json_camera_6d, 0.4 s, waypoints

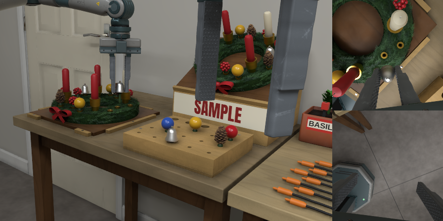R 76 -7 373, -4 96 27, 38 26 -89, 128. L -154 -73 1145, -4 97 26, 97 -2 24, 32. Base. Camera 358, 4 -96 -26
{"right": {"position": [0.076, -0.007, 0.373], "rotation": [0.924, -0.064, 0.378, 0.381, 0.261, -0.887], "gripper": 0.128}, "left": {"position": [-0.154, -0.073, 1.145], "rotation": [-0.233, -0.259, 0.937, 0.972, -0.023, 0.236], "gripper": 0.032}, "base": [0.000, 0.000, 0.000]}

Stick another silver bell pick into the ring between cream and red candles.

{"right": {"position": [0.076, -0.007, 0.373], "rotation": [0.924, -0.064, 0.378, 0.381, 0.261, -0.887], "gripper": 0.128}, "left": {"position": [-0.166, -0.074, 1.171], "rotation": [-0.234, -0.267, 0.935, 0.971, -0.021, 0.237], "gripper": 0.000}, "base": [0.000, 0.000, 0.000]}
